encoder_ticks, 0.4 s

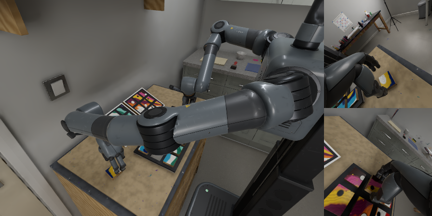R joints 86 47 -109 125 76 -88 -172, 418 -131 70, 1 10 -99, 0 -99 -10, 45, tips 17 15 123, 26 76 125, 6 76 125, -14 42 57. L joints 61 53 -74 46 -92 108 -8, 529 379 75, -1 -1 -100, 98 -20 0, 62, tips 17 -7 124, 27 -85 124, 6 -86 125, -13 -40 67. Torso joints 778. Base. Camera 186 631 645, 37 -71 -60, -88 -48 3
3028,2580,803,3470,2912,1042,91,45,17,15,123,26,76,125,6,76,125,-14,42,57,2742,2656,1202,2574,1000,3271,1952,62,17,-7,124,27,-85,124,6,-86,125,-13,-40,67,778,0,0,2048

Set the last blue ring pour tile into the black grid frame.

3034,2575,792,3468,2910,1051,88,30,18,29,121,25,69,124,6,70,123,-13,42,56,2742,2648,1200,2560,998,3268,1946,62,17,-7,123,27,-86,124,6,-86,125,-13,-40,66,777,0,0,2048
